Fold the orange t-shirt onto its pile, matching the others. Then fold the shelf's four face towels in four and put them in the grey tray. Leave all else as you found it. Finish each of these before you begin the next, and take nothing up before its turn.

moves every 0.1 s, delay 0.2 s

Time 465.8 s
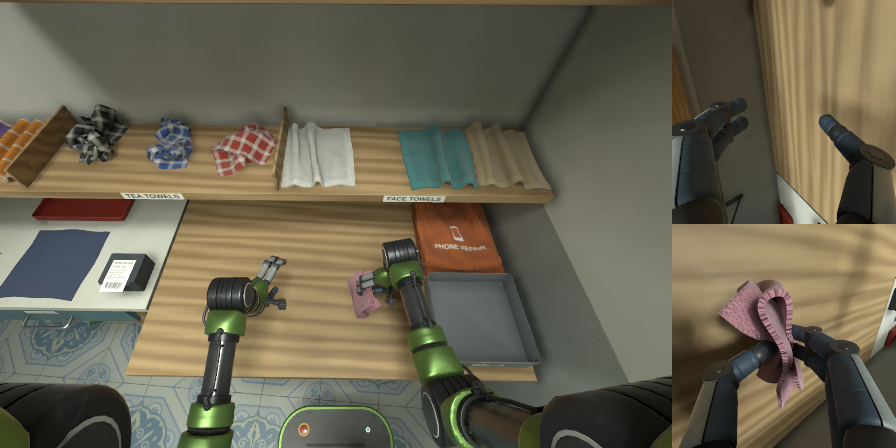C555 R522723346441581501419441501008t500487643i512512647m488512647e552658261 L457699345529558576480581446079t500548645i512452647m488452647e444658226 E500554

hold
R500498499500500501500
R500499499
hold
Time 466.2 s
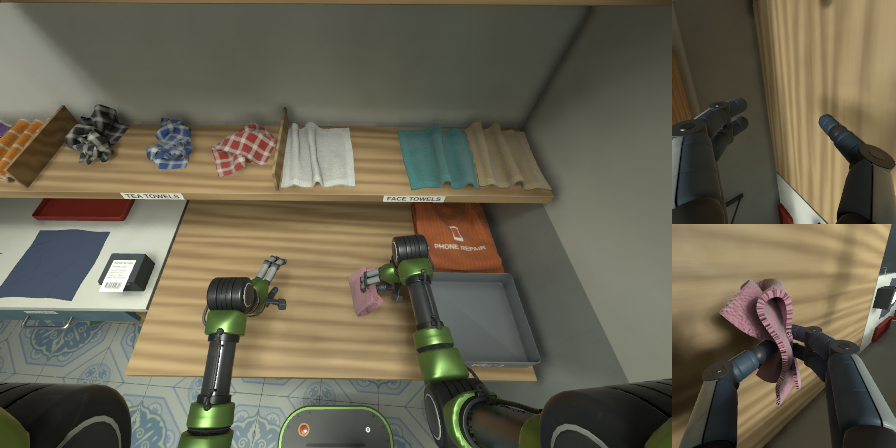C555 R523719346438579501421438501008t500487643i512512647m488512647e553658260 L457699345528558576480581446079t500548645i512452647m488452647e444658226 E500554

hold
hold
hold
hold
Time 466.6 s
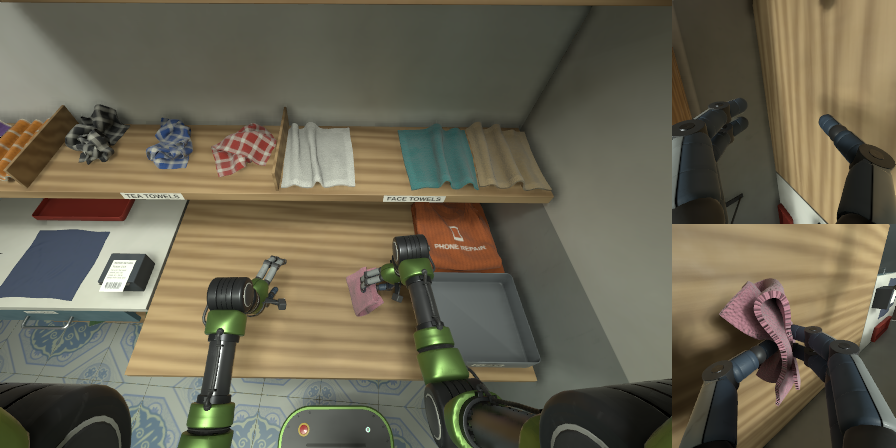C555 R523719346438578501422438501008t500487643i512512647m488512647e553658260 L457699345528558576480581446079t500548645i512452647m488452647e444658226 E500554

hold
hold
hold
hold
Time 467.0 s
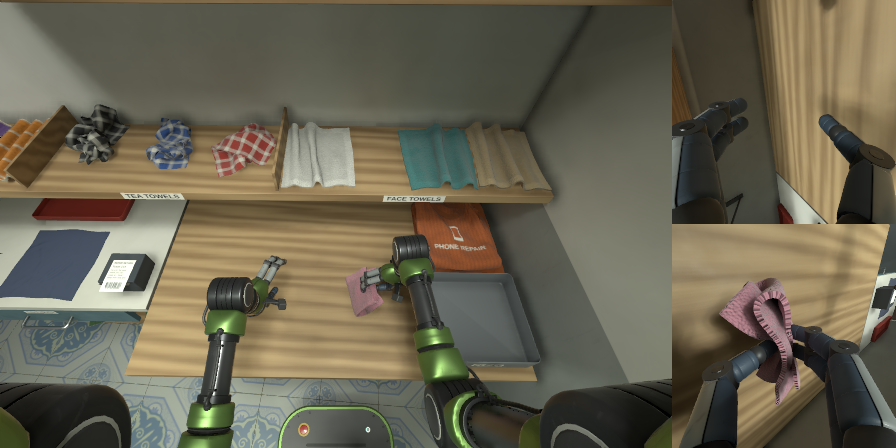C555 R523719346438578500422438501008t500487643i512512647m488512647e553658260 L457699345528558576480581446079t500548645i512452647m488452647e444658226 E500554

hold
hold
R504497499500500501500
R509493500
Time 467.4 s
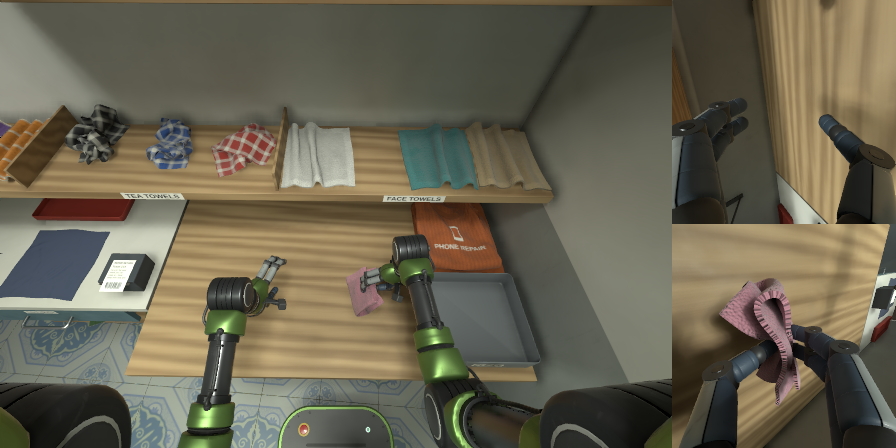C555 R523719346438578500422438501008t500487643i512512647m488512647e553658260 L457699345528558576480581446079t500548645i512452647m488452647e444658226 E500554

R515489500500500502500
R521485500500500503500
R528482500500500504500
R534481500500500505500
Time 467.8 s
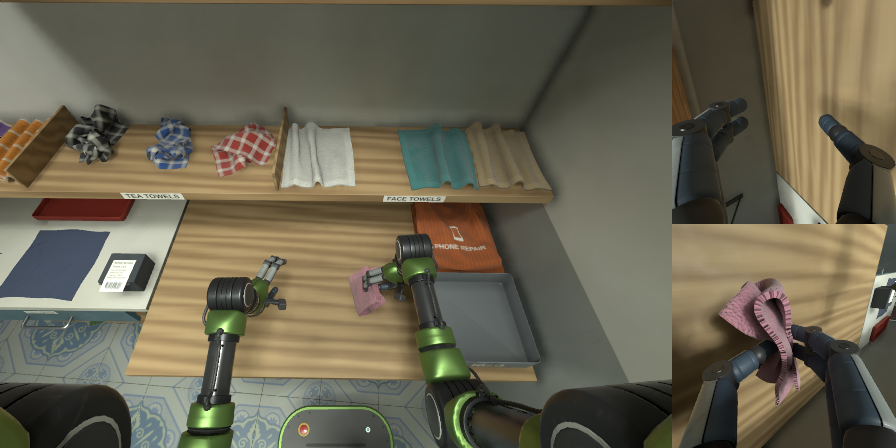C555 R526717346437578500422437500008t500487643i512512647m488512647e553658260 L457699345529558576480581446079t500548645i512452647m488452647e444658226 E500554

R537482500500500505500
R540486500500500505500
R541490500
R542493500
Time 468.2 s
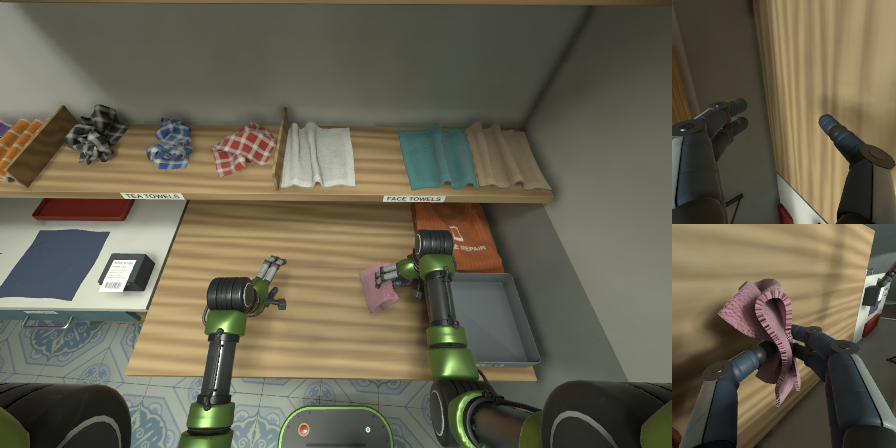C555 R537711347433574500426433501008t500487643i512512647m488512647e556658260 L457699345529558576480581446079t500548645i512452647m488452647e444658226 E500554

R542495500
R543496499
R543497499
R544497499
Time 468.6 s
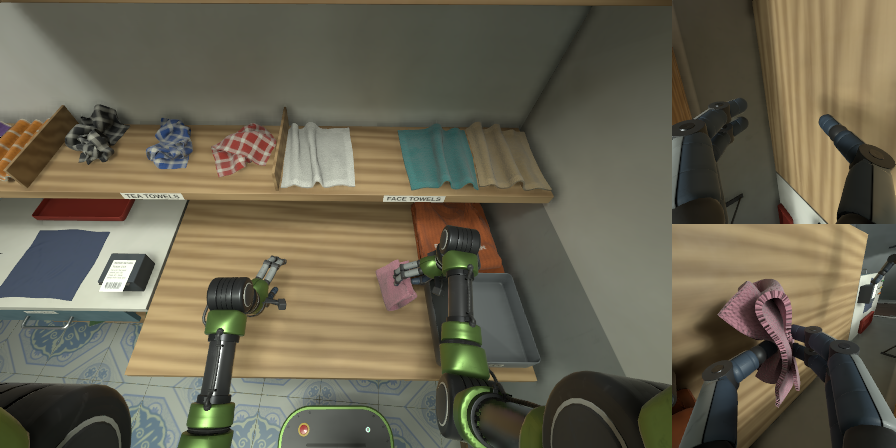C555 R550709347431573501427431501008t500487643i512512647m488512647e558657263 L457699345529558576480581446079t500548645i512452647m488452647e444658226 E500554

R544497499
R544498499
R544499499
R545499500
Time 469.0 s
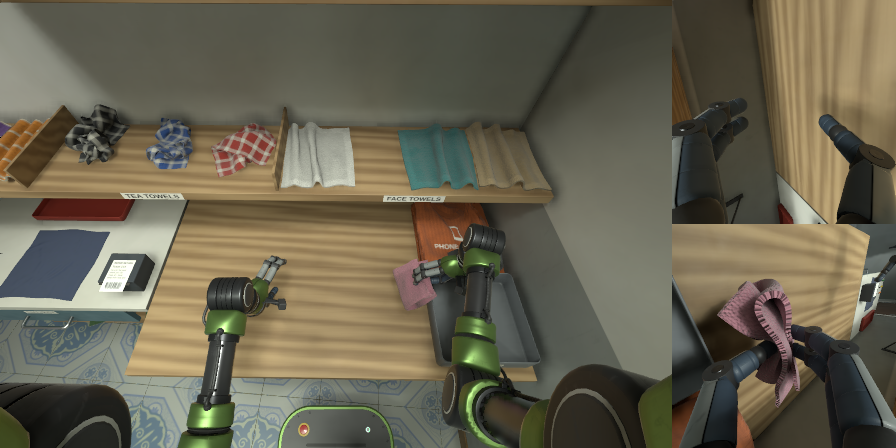C555 R564708347431573500427431501008t500487643i512512647m488512647e562656266 L457699345529558576480581446079t500548645i512452647m488452647e444658226 E500554

R547501499500500499500
R550503500500500498500
R550506499500500497500
R549508500500500497500
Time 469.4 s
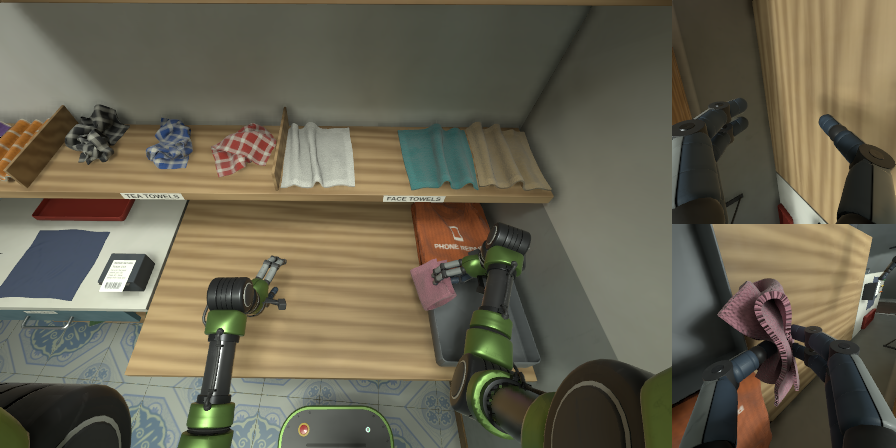C555 R579709347432573500427432501008t500487643i512512647m488512647e567655270 L457699345528558576480581446079t500548645i512452647m488452647e444658226 E500554

R543510499500500497500
R535513499500500497500
R524517499500500496500
R515523499500500495500
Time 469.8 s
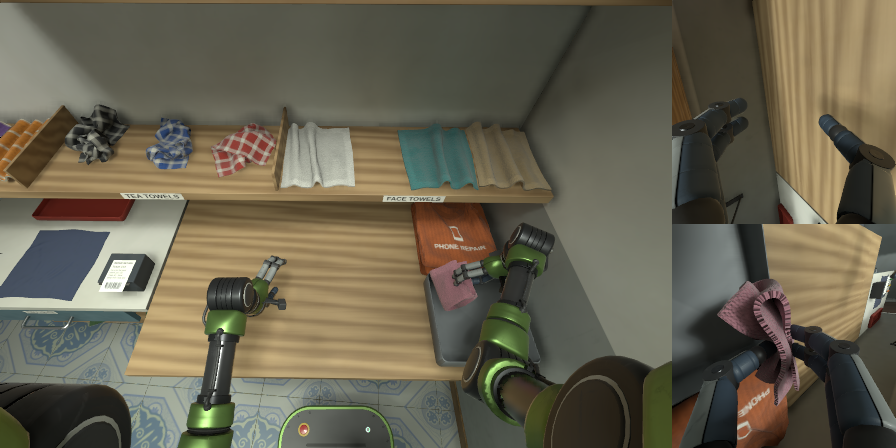C555 R594711348434575500425434501008t500487643i512512647m488512647e573652274 L457699345528558576480581446079t500548645i512452647m488452647e443658226 E500554

R508532499501500494500
R504540499501500494500 L499500499
R502545499500500494500
R500546499500500493500
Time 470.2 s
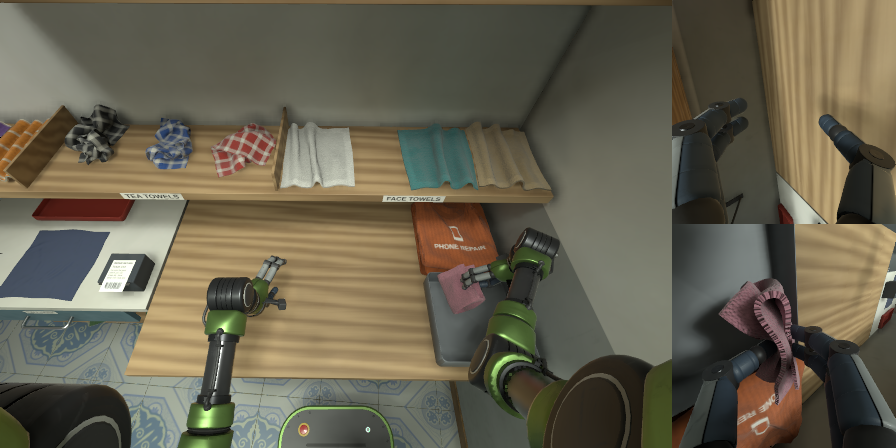C555 R599720348437578500422437500008t500487643i512512647m488512647e574651275 L457699345528558576480581446079t500548645i512452647m488452647e443658226 E500554

R499545499500500492500
R498542499500500491500
R498535499500500489500
R497528499501500487500
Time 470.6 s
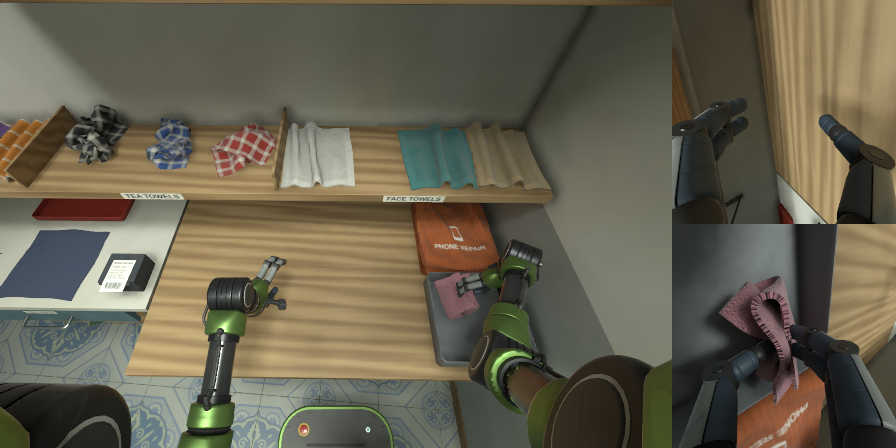C555 R600733348442582500418442501008t500486643i512512647m488511647e575651277 L457699345528558576480581446079t500548645i512452647m488452647e443658226 E500554

R497520499501500487500
R497514498501500489500
R498508499
R499506499500500496500
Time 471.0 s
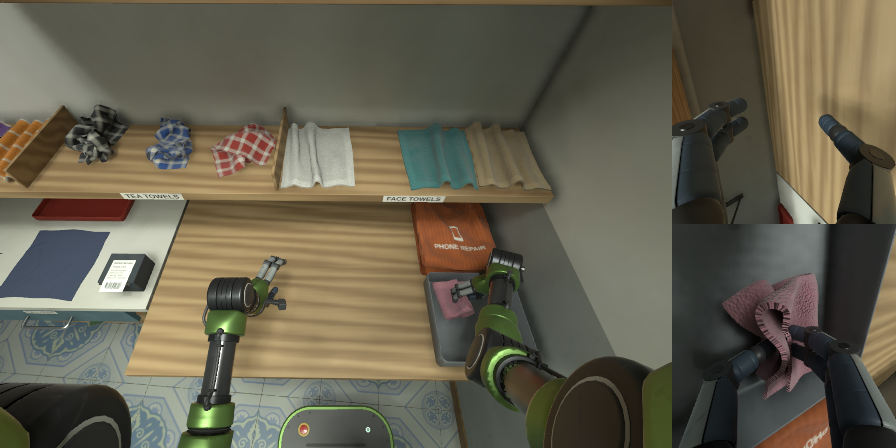C555 R599744348454589500411454500008t500486643i512511646m488511647e572651277 L457699345528558576480581446079t500548645i512452647m488452647e443658226 E500554

R499505499
hold
hold
hold
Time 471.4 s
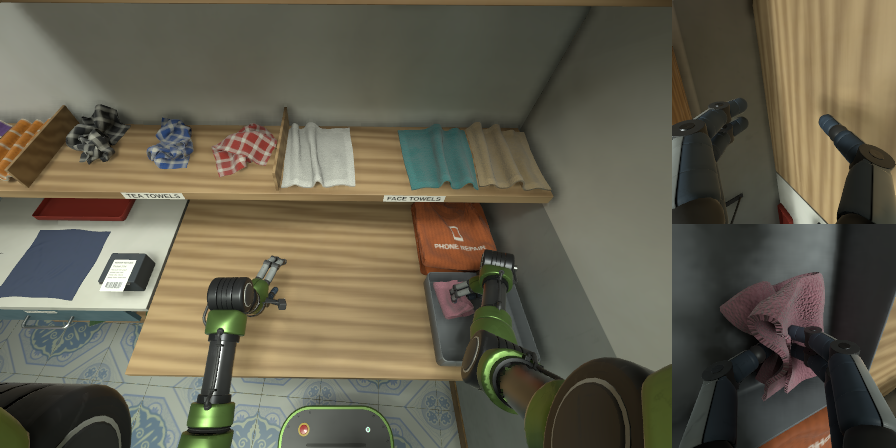C554 R600744349458591500409458500008t500486644i512511646m488511647e572651278 L457700346529558576480582446079t500548645i512452647m488452647e444658227 E500554

R499503498500501499500
R500502498
R497502498499502499500
R494502498499503499500
R491502497500504499500
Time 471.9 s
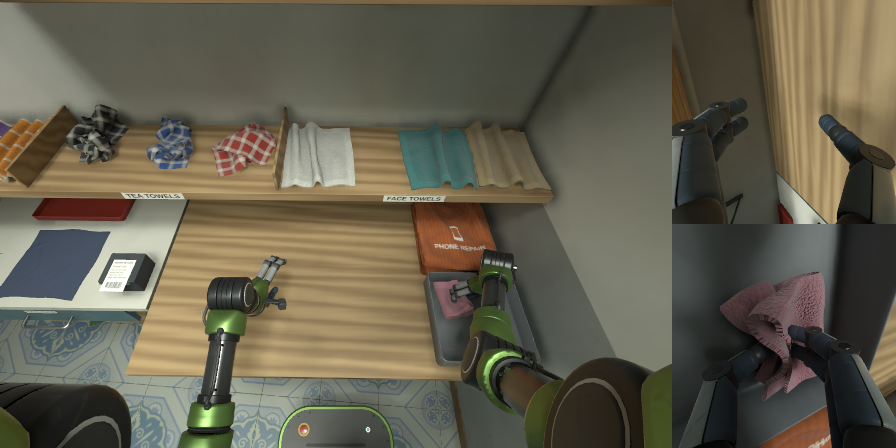C554 R600744348459591500409459500009t500486644i512511646m488511647e571652278 L457700346529558576480582446079t500548645i512452647m488452647e444658227 E500554

R489502497500505500500
R488502497500506500500
R488503497500506500500
R490503497500505500500
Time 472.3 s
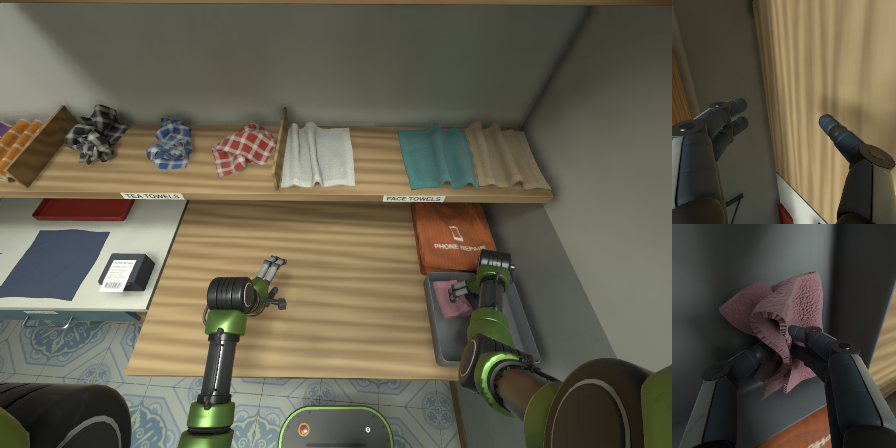C555 R598744348460592502409460504008t500486644i512511646m488510647e569653276 L457699345528558576480581446079t500548645i512452647m488452647e444658226 E500554

R492503497
hold
hold
hold
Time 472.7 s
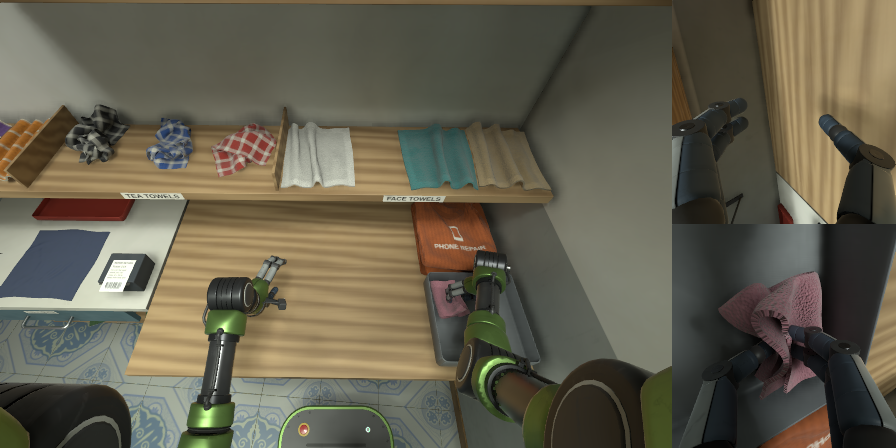C554 R596744348460592504409460508008t500486644i512511646m488510647e568653274 L457699345528558576480581446079t500548645i512452647m488452647e444658226 E500554

hold
R500503497499501501500t500512495i500489495m500488494
R502503497t500499499i500503499m500503498
R503503497499501499500t500483502i500519501m500519500
R504502497499500496500t500478502i500524501m500524500
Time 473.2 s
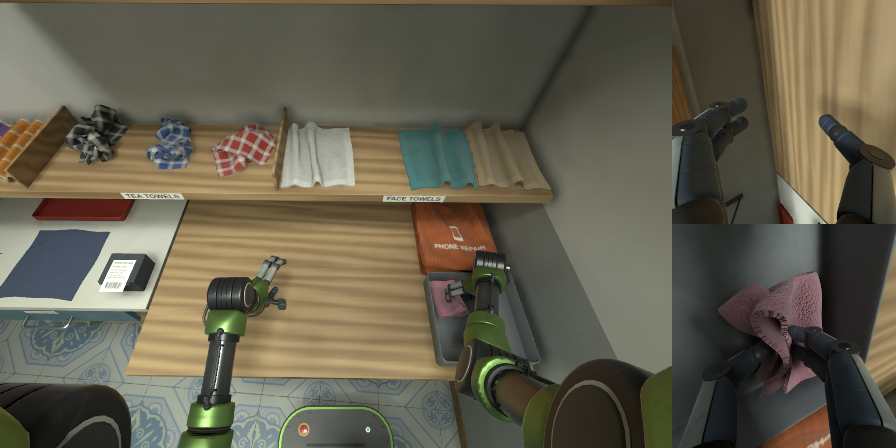C554 R596744348460592504409460509010t500485643i512512646m488512646e569653275 L457699345528558576480581446079t500548645i512452647m488452647e444658226 E500554

R504500498499500494500t500478502i500524501m500525501
R504499498500500493500t500489501i500518500m500520500
R504499498499500494500t500491500i500508499m500513499
R505499498499500494500t500493500i500500499m500502500
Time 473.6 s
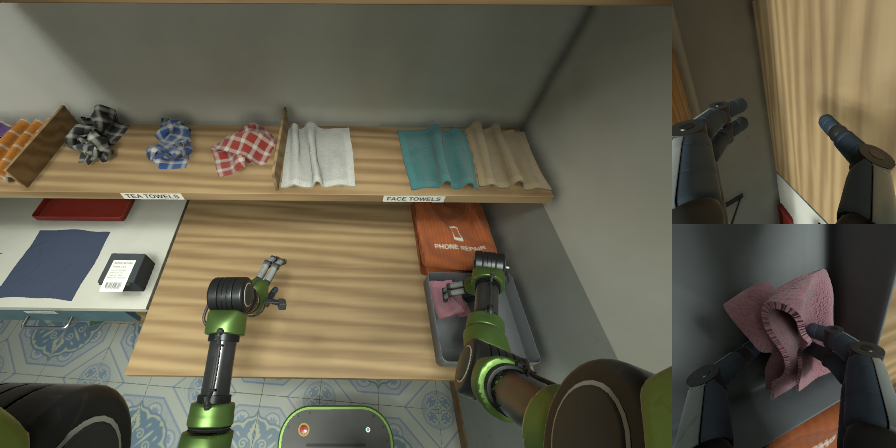C555 R597744347464593503407464509050t500468645i512535647m488534646e568653274 L457699345528558576480581446079t500548645i512452647m488452647e444658226 E500554

R506499498499500495500t500493500i500496500m500496500
R506499499500500496500m500494501
R506499498500500496500
R505498498500500497500
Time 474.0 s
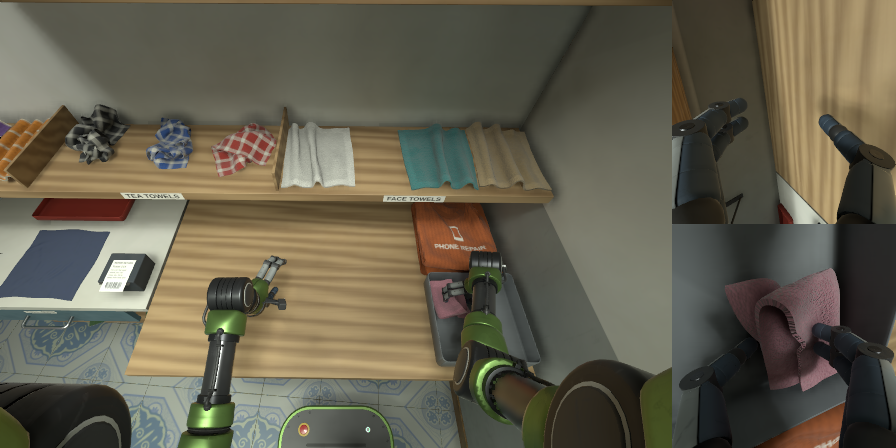C555 R599744347470595502405470510061t500460645i512537646m488538646e567654273 L457699345528558576480581446079t500548645i512452647m488452647e444658226 E500554

R505498498500500497500t500502500m500498500
R505498499500500497500t500504500
R506498499500500497500
R506498499
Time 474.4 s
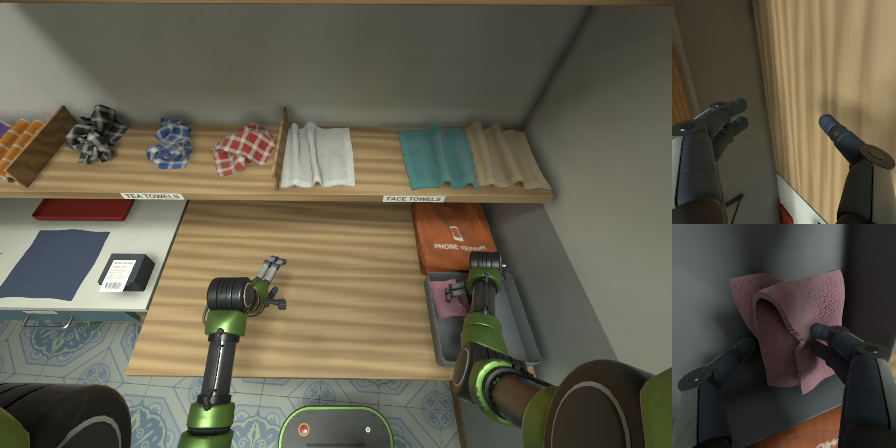C555 R601744347474596502404474510059t500461645i512536646m488536647e567654273 L457699345528558576480581446079t500548645i512452647m488452647e444658226 E500554

R506498499500500498500
R505498499
R504498499
R503498499
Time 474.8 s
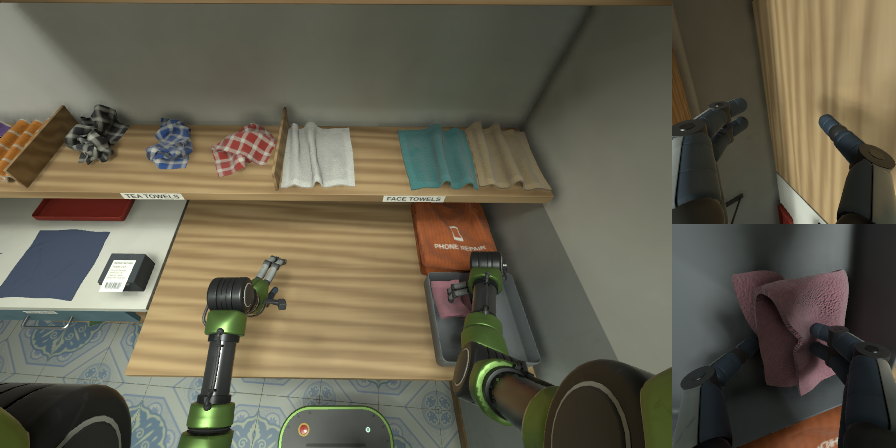C555 R603743347476597502404475510057t500463645i512536646m488536647e567654273 L457699345528558576480581446079t500548645i512452647m488452647e444658226 E500554

R503493499
R504487499500500501500
R504478498500500504500
R503470497500500507500
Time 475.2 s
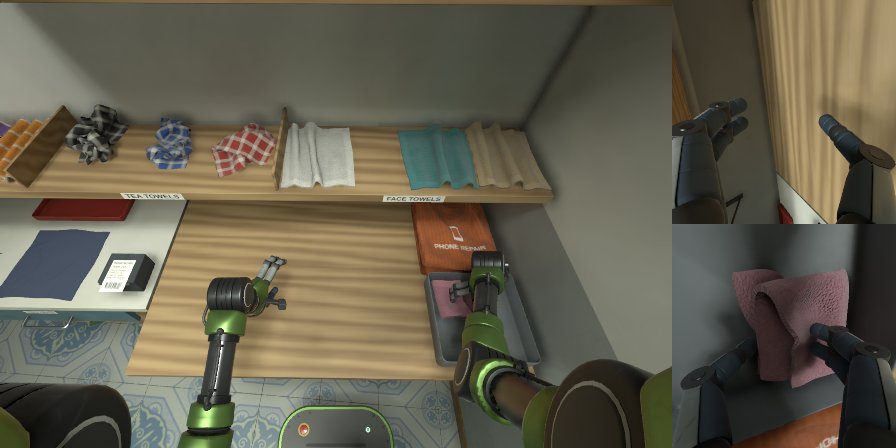C555 R604742347476597502403476510056t500463645i512536646m488536647e567654273 L457699345528558576480581446079t500548645i512452647m488452647e444658226 E500554

R501463496501502511500
R498458495502504515500
R493457494502506517500
R490460494503507517500
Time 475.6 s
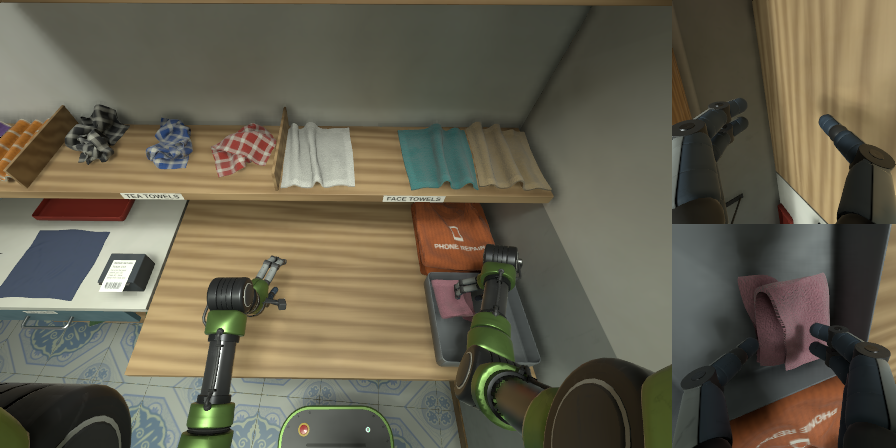C555 R605731346466594504407466511056t500463645i512536646m488536647e568654271 L457699345528558576480581446079t500548645i512452647m488452647e444658226 E500554

R491471495502505513500
hold
hold
hold
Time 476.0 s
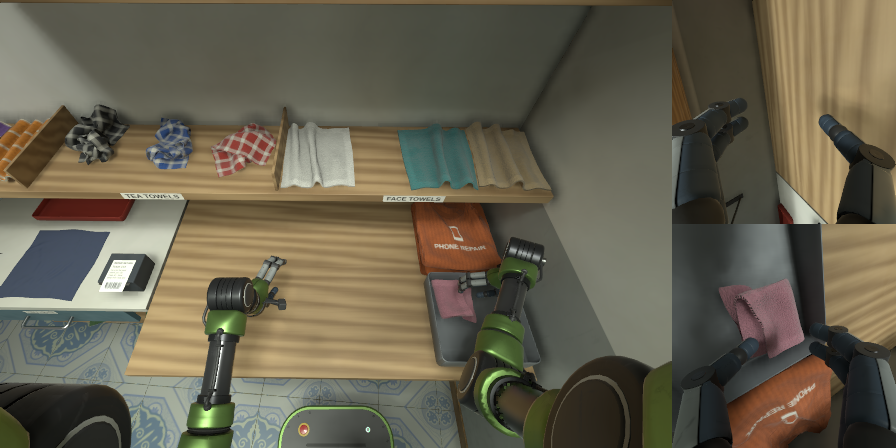C555 R602721344453588508414452516056t500463645i512536646m488536647e569655269 L457699345528558576480581446079t500548645i512452647m488452647e443658226 E500554

hold
hold
R499499499500503499500t500504500i500496500m500496500
R499499499499505498500t500505500i500495500m500495500
R498500498499509497500t500505500i500495500m500495500
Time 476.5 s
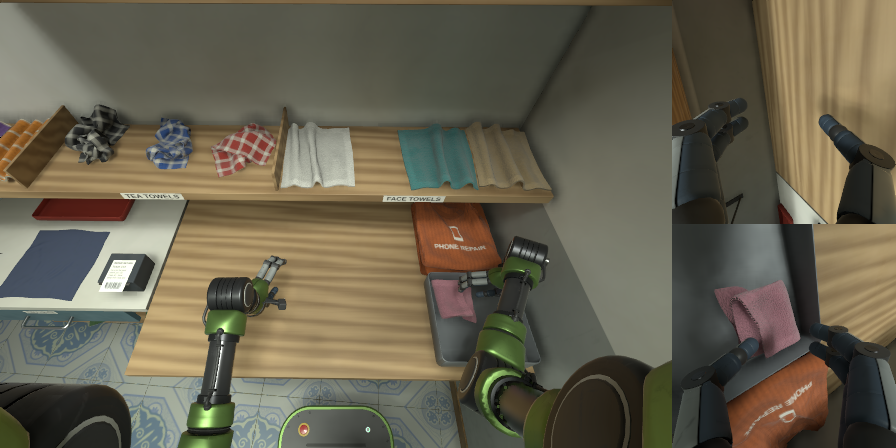C555 R602721345452587508414451516056t500463645i512536646m488536647e569655269 L457699345528558576480581446079t500548645i512452647m488452647e444658226 E500554

R497500498498512496500t500505500i500495500m500495500
R496501498498516495500t500502500i500499500m500498500
R496501498498519494500t500508499i500494499m500494499
R496502498498521494500t500503500i500498500m500497500
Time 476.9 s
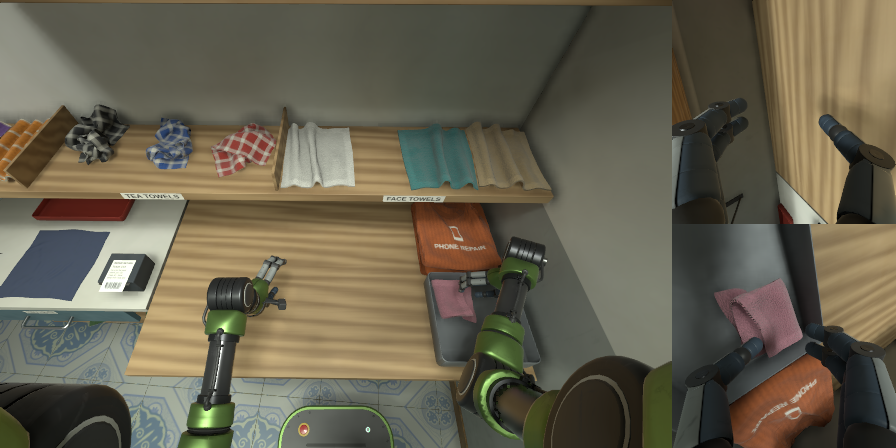C555 R601721344456589512415454525045t500469645i512530647m488530647e568655267 L457699345528558576480581446079t500548645i512452647m488452647e443658226 E500554

R496503497497522493500t500510498i500492499m500492499
R497503498497522493500t500498500i500500501m500501500
R497504498497522493500
R497505499496522493500t500495501
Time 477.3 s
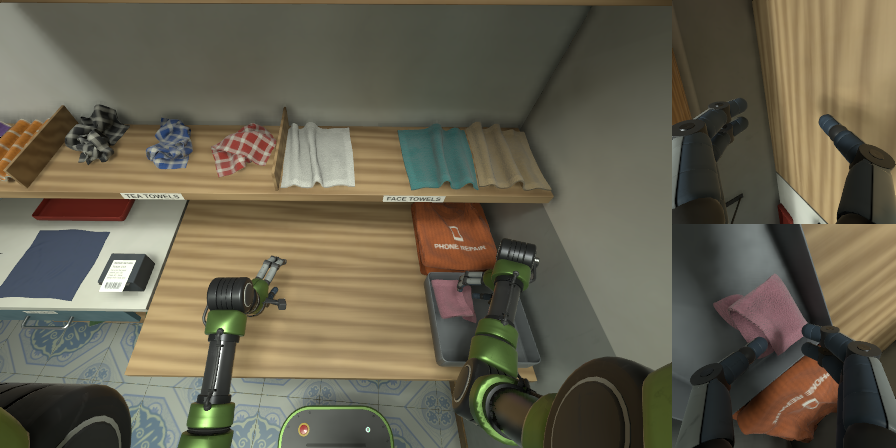C555 R600722344464592518419460543036t500474645i512527646m488526646e566656266 L457699345528558576480581446079t500548645i512452647m488452647e444658226 E500554

R497507499494522494500
R497508500493522494500i500501500
R497509500492521494500
R497511501492521494500
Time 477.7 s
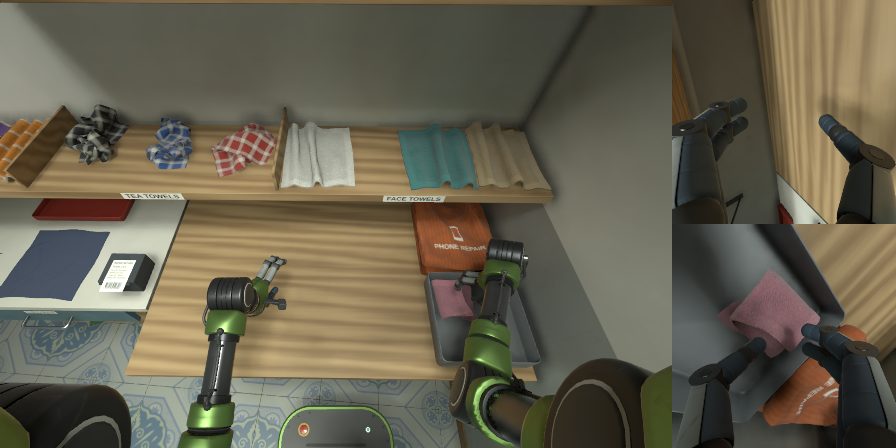C555 R600724344477595521431469566039t500471645i512527647m488528646e564656266 L457699345528558576480581446079t500548645i512452647m488452647e444658226 E500554

R498512501492521494500
R498515500492521494500
R498517500492521494500
R497521500492520495500
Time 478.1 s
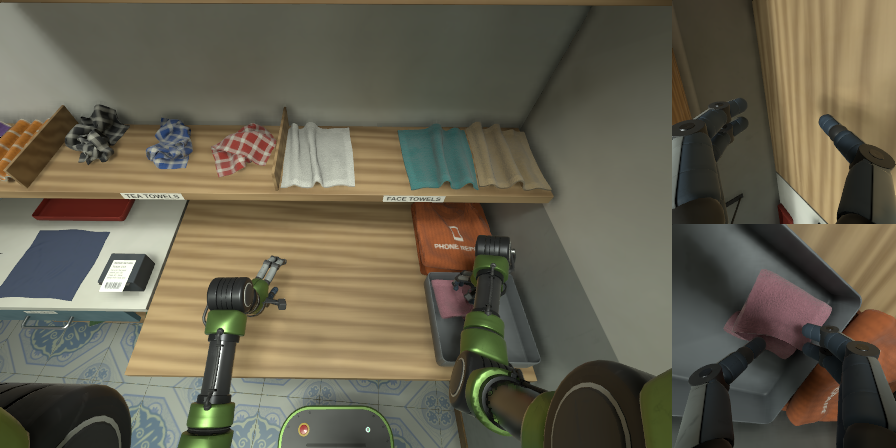C555 R599727344487598517445479581040t500471645i512528647m488528646e565655270 L457699345528558576480581446079t500548645i512452647m488452647e444658226 E500554

R498525501492518496500
R498527500492515497500
R499527500493512497500
R499524499495509498500
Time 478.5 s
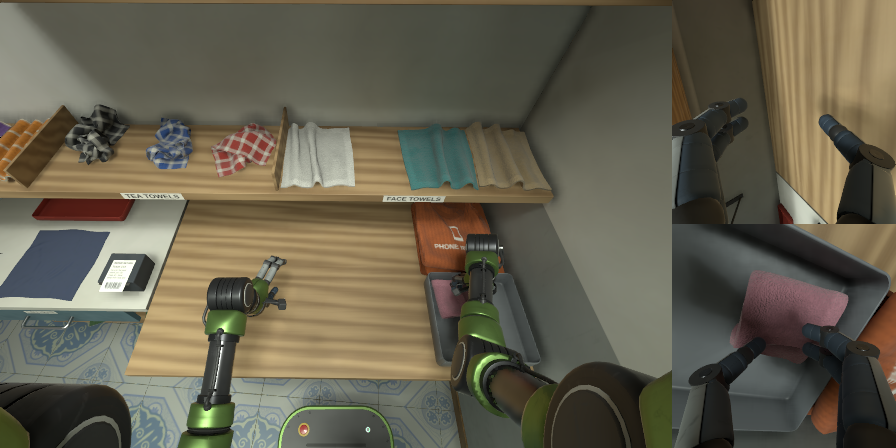C555 R599735345497600509465490593040t500471645i512528647m488528646e567651280 L457699345528558576480581446079t500548645i512452647m488452647e444658226 E500554

R499519499497507499500
R499512498
R499506499499502500500
hold
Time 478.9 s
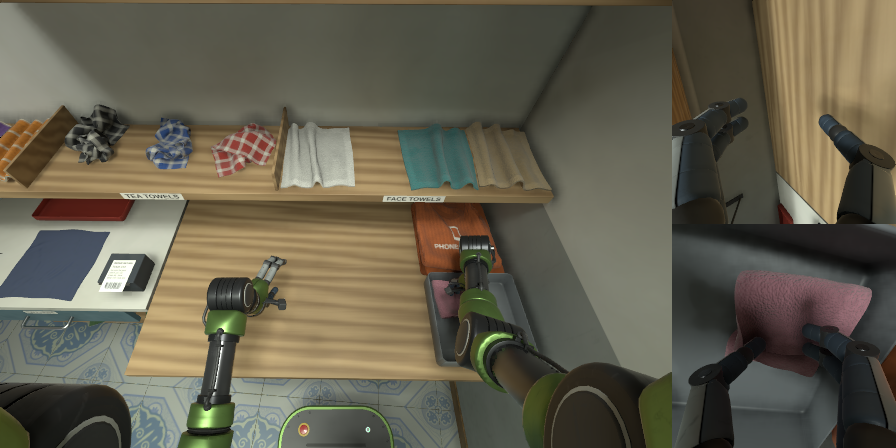C555 R599743345499600503475497597040t500471645i512528647m488528646e569647287 L457699345528558576480581446079t500548645i512452647m488452647e444658226 E500554

Rt500500501
hold
Rm500501501
hold
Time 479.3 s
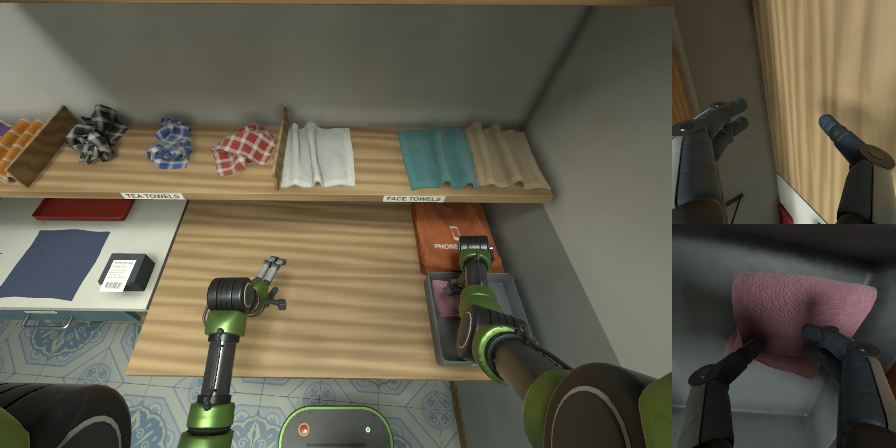C554 R599743345500600502476498597040t500471645i512528647m488527646e570646289 L457700345528558576480582446079t500548645i512452647m488452647e444658226 E500554

R500502498
R500501498i500501500
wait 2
R499501499
hold
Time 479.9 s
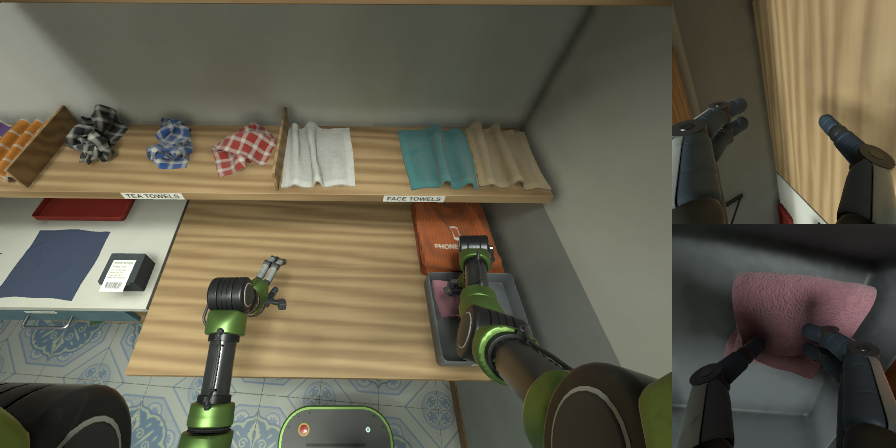C555 R599743345500600502476498597040t500471646i512528647m488528647e570647288 L457699345528558576480581446079t500548645i512452647m488452647e444658226 E500554

hold
hold
R500501498
hold
hold
R499501499
hold
Rm500501500
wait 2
R500498499501497500500t500491500i500509500m500510500
R500495498502495501500t500483500i500516500m500518500
R500490498503490501500t500481499i500518499m500519499
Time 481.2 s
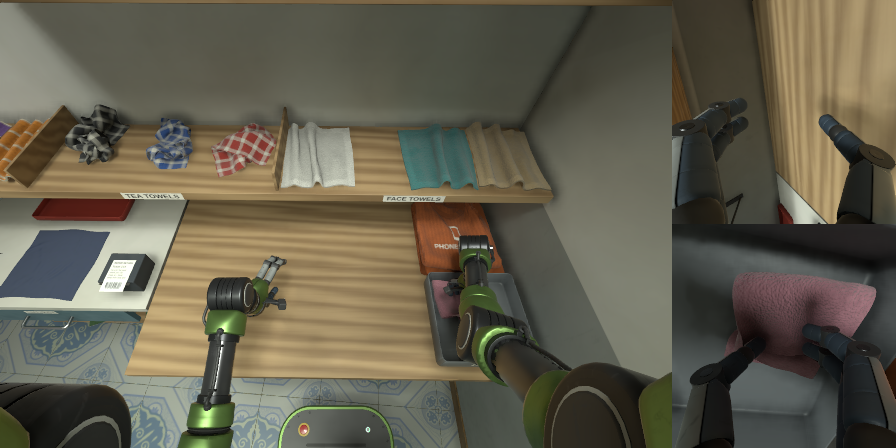C555 R599743345500600502476498597040t500471646i512528647m488528647e570647288 L457699345528558576480581446079t500548645i512452647m488452647e444658226 E500554

R500486497504487502500t500484499i500515499m500516499
R500484497505482502500t500489499i500505500m500509499
R500484498505479502500t500498499i500498500m500499500
R500487498504476502500t500513500i500489500m500489500
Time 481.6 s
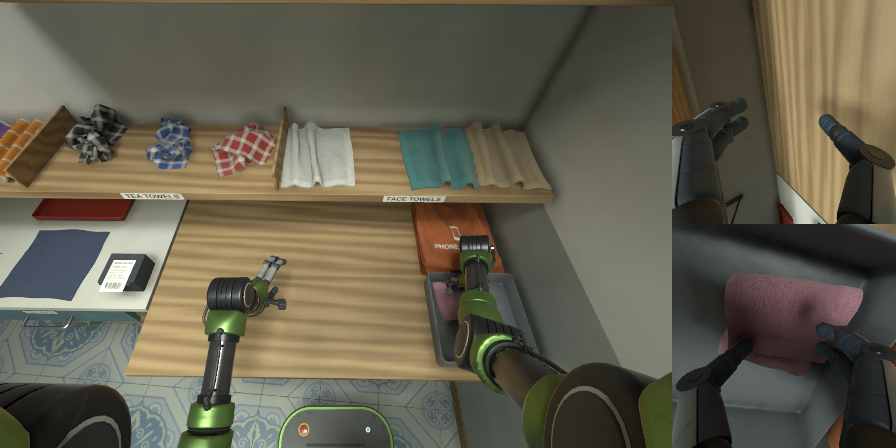C555 R599740345498600505468495595073t500455645i512544646m488545646e568649284 L457699345528558576480581446079t500548645i512452647m488452647e444658226 E500554

R500491499503475501500t500523498i500484499m500482499
R499494499502475501500t500502501i500499501m500499501
R499495500501474500500t500496501i500504501m500502501
R500496500501474500500i500506501
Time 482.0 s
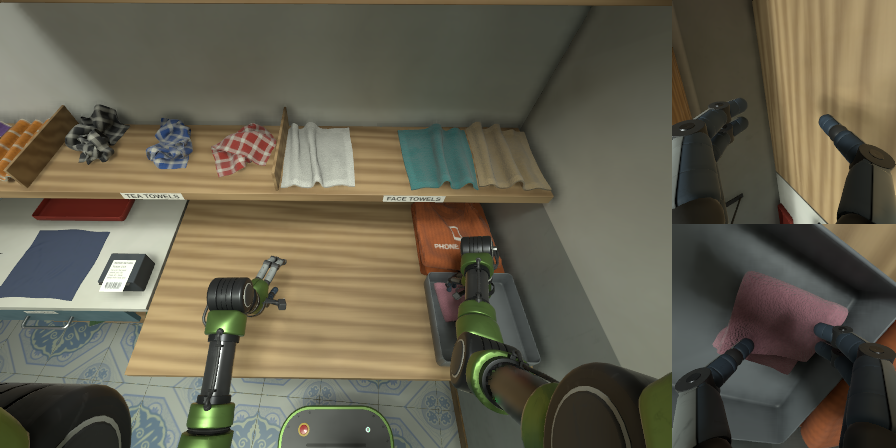C555 R599736345494599508446490584059t500462645i512537646m488539646e566653277 L457699345528558576480581446079t500548645i512452647m488452647e444658226 E500554

R500496500501474500500
R499497499500475500500
R499497500501475500500
R499498500501475500500
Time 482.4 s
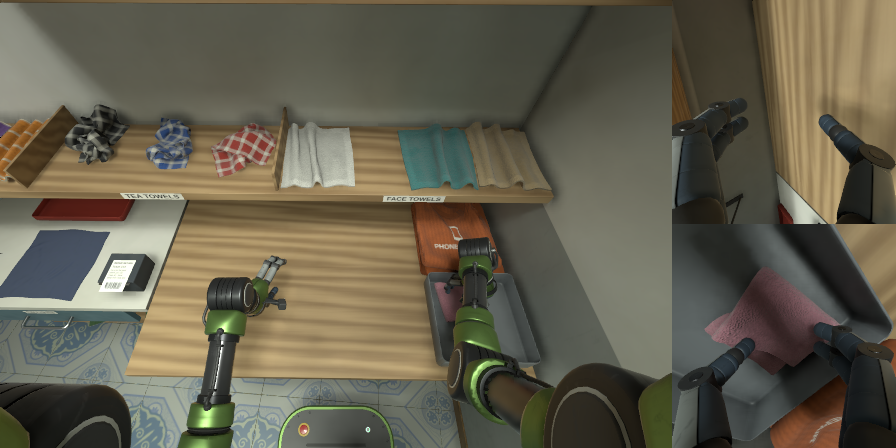C555 R599735345491599507423489562065t500458646i512540647m488541647e564654272 L457699345528558576480581446079t500548645i512452647m488452647e444658226 E500554

R500499500501474500500
R500501500500474499500
R500503499500475497500
R499508499499475496500
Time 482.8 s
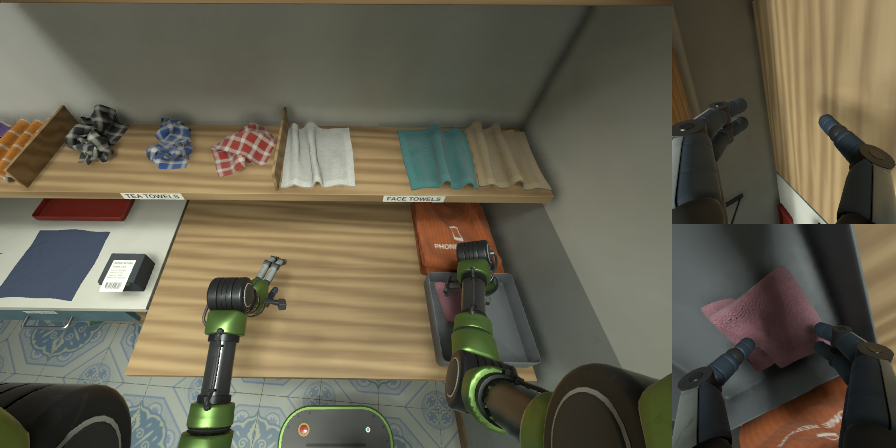C555 R599734345489599505408488538065t500458646i512540647m488541647e563655269 L457699345528558576480581446079t500548645i512452647m488452647e444658226 E500554

R499513499499476495500
R499516500500480496500
R499518499500485496500
R499517499500491497500
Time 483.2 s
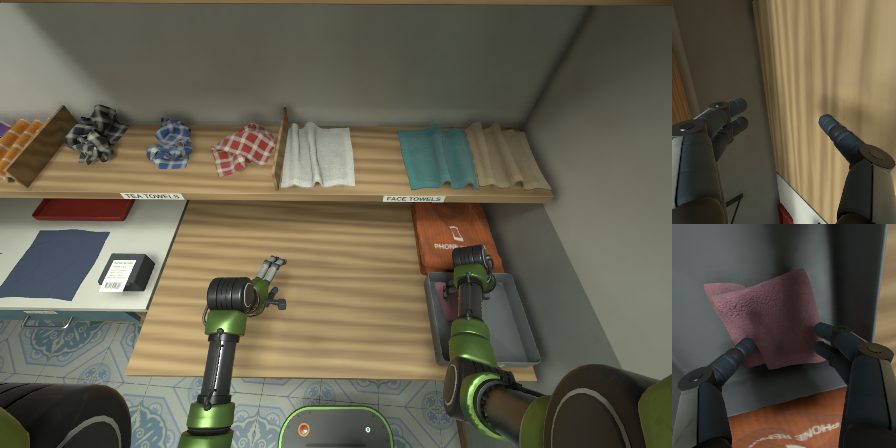C555 R599737345492600501401492512065t500458646i512540647m488541647e561656267 L457699345528558576480581446079t500548645i512452647m488452647e444658226 E500554

R499515498500495498500
R499510499
hold
hold
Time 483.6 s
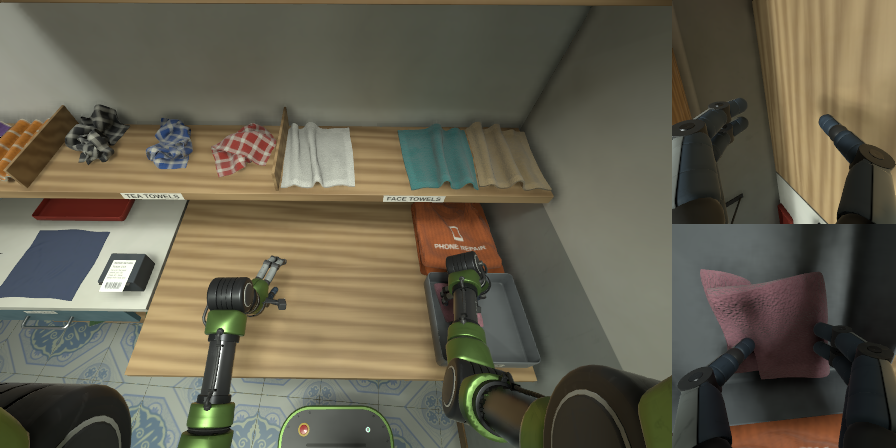C555 R598743345495600500400495501065t500458646i512541647m488541647e561656267 L457699345528558576480581446079t500548645i512452647m488452647e444658226 E500554

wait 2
R500501499
hold
Rt500499500i500501500
Ri500501499
Rm500501499
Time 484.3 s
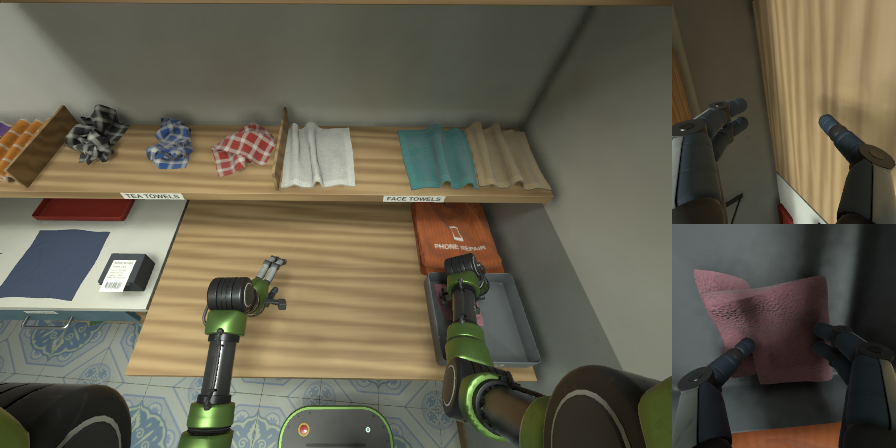C555 R598744345495600500400495501066t500458646i512541646m488541647e561656268 L457699345528558576480581446079t500548645i512452647m488452647e444658226 E500554

R500501499
Ri500501500
hold
R500501500
Rm500500501
hold
hold
R500501499i500501501
hold
Ri500500501
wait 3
R501501499t500489500i500510500m500509500
R503501499t500483500i500515500m500515500
R504502499500499500500t500482499i500517499m500516499
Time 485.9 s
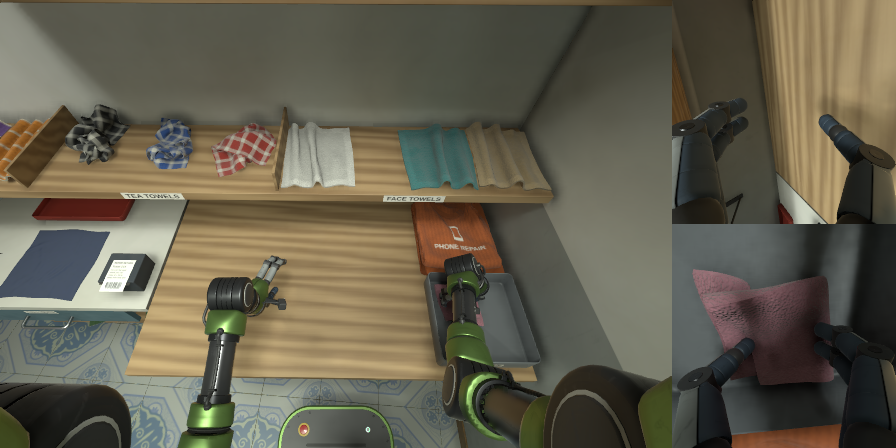C555 R599744345495600500400495501066t500458645i512541647m488541647e561656268 L457699345528558576480581446079t500548645i512452647m488452647e444658226 E500554

R505501499t500486499i500513499m500513499
R505500499i500503499m500502499
R505500499500500499500t500506501i500495501m500494501
R504501499t500518501i500487501m500486501
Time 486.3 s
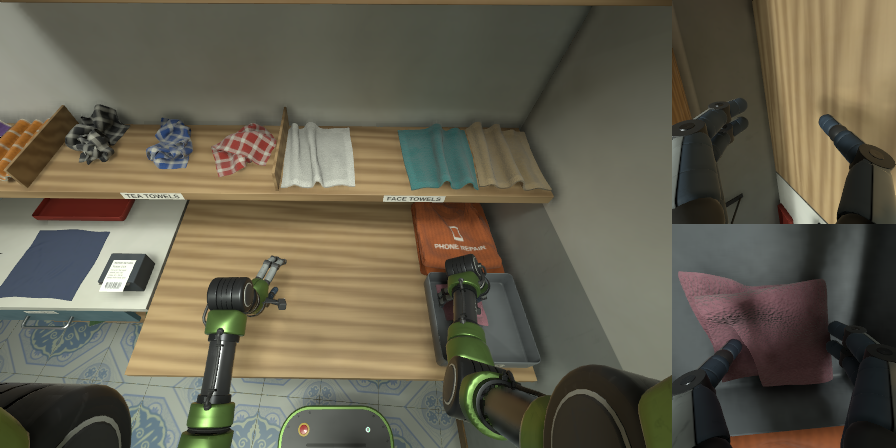C555 R600744345496600500400496500101t500440645i512558647m488558646e562656268 L457699345528558576480581446079t500548645i512452647m488452647e444658226 E500554

R504501499t500526500i500482501m500482501
R503501499t500523499i500484500m500484500
Rt500515498i500488499m500488499
Rt500510498i500489498m500490498
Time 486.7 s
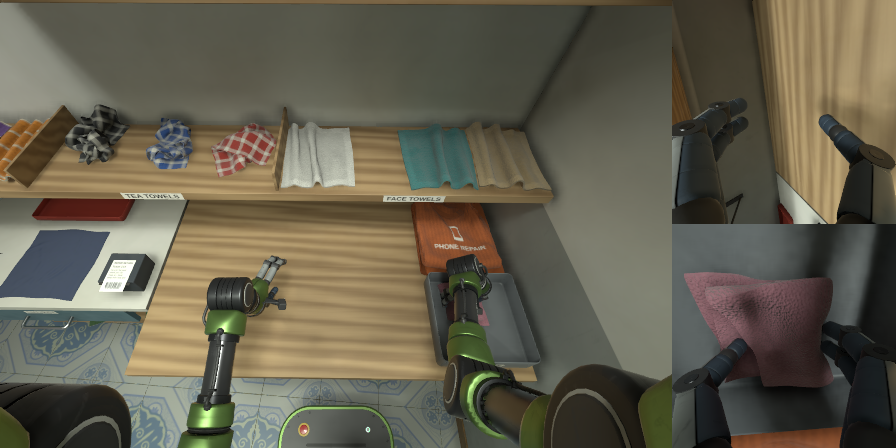C555 R601745345497600500400497500070t500457646i512545647m488543647e562656268 L457699345528558576480581446079t500548645i512452647m488452647e444658226 E500554

R500501499t500507499i500491499m500492499
Rt500504500
Rt500502501
R499501499m500498500
